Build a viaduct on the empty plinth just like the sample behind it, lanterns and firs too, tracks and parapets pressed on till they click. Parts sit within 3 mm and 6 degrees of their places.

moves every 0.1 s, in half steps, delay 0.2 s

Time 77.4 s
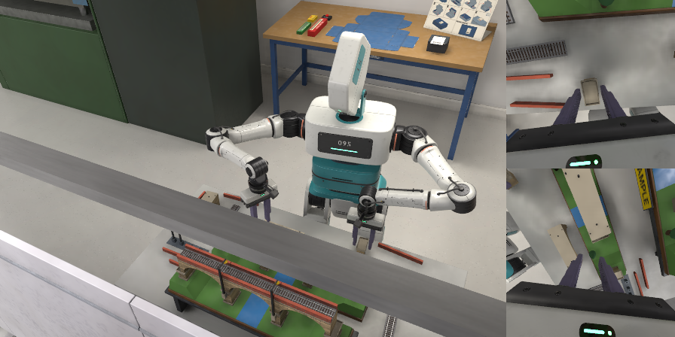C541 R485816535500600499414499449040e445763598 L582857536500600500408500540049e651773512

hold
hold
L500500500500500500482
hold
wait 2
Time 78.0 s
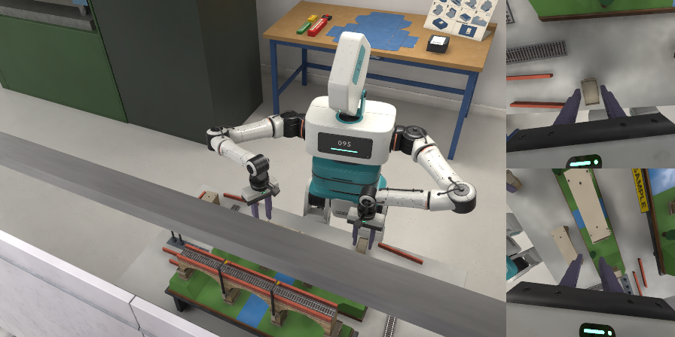C541 R486812534500600500414500449040e446761596 L582857536500600500408500540049e651773512

hold
hold
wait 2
L509480486500494500500
L519458468500488500500
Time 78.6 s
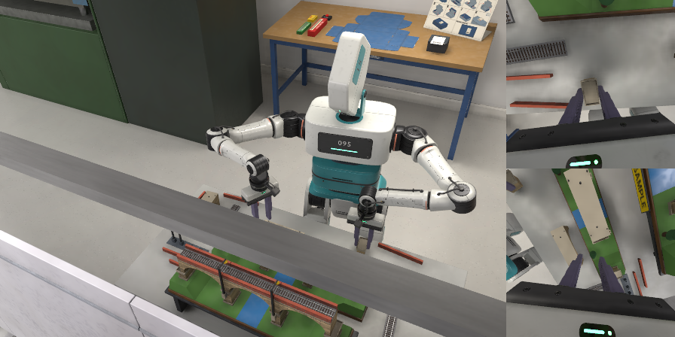C541 R486812534500600500414500449040e446761596 L582857536500600500408500540037e651773512

L530452450500482500500
L536454438499478498500
L535462441499478498500
L529470453500480500500
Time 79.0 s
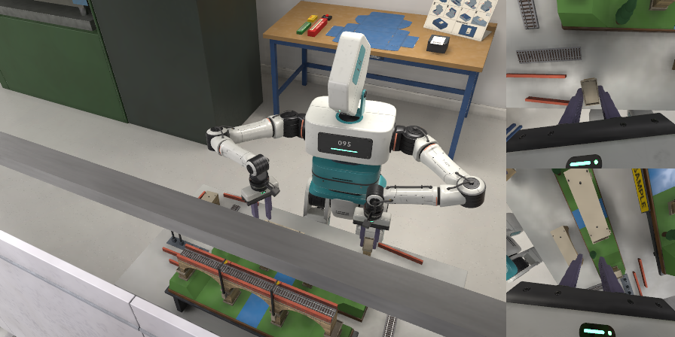C541 R486812535500600500414500449040e446761596 L587848527500600500405500530037e658769514

L522478466500486500500e525482513
L513484475499492498500
L506492485499496498500
hold
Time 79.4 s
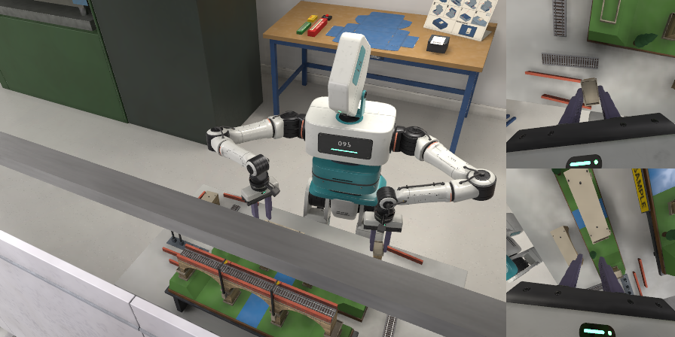C541 R486813535500600500414500449040e446761596 L592842518500600500402500518037e667765518

hold
hold
B500500496
B500500483
B500500466
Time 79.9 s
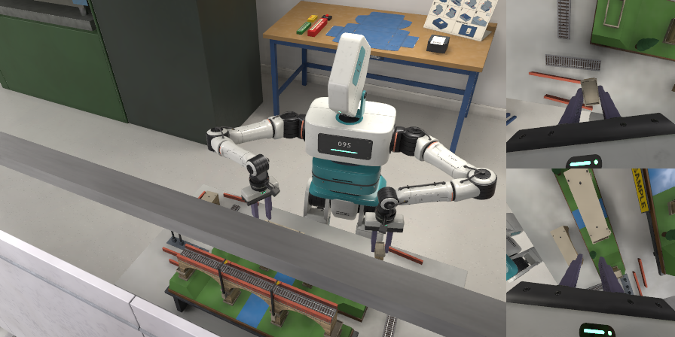C541 R486812534500600500414500449040e446762596 L593842517500600500401500516037e667765519

R496500501 B500500451
R497500502 B500500441
L498500501 B500500436
B500500437
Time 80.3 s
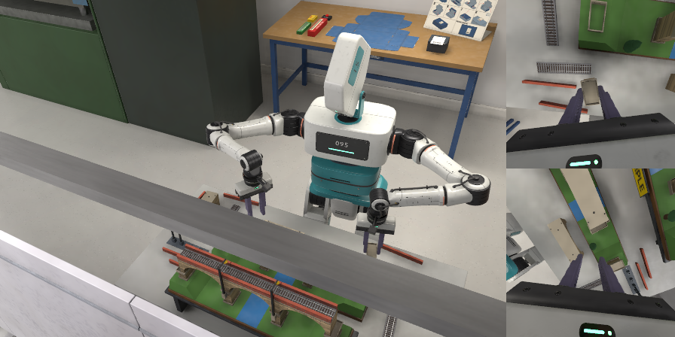C541 R478812543500600500409500458040e445762609 L583842516500600500403500526037e657765511

R498500501 B500500444
R500500500 B500500456
B500500471
B500500488
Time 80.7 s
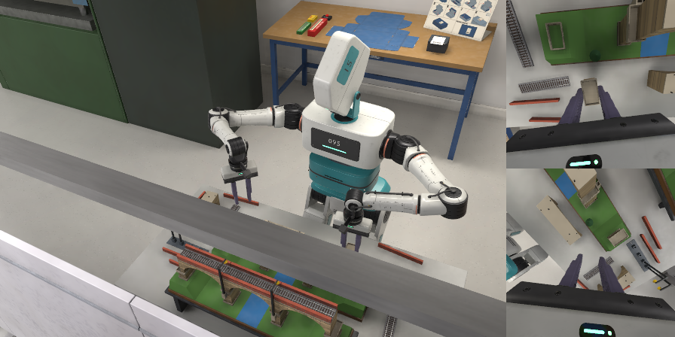C541 R466812564500600500403500475040e445762634 L563842517500600500410501543037e635765498

R502500496 L502500499
hold
R500500500
hold
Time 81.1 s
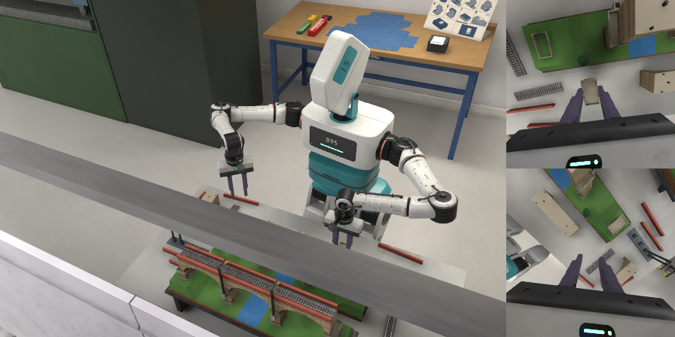C541 R463812570500600500402500481040e446762641 L558842518500600499412500548037e629765495

hold
hold
R476504518500508500500 L502470499
R449508536500518500500 L504440495
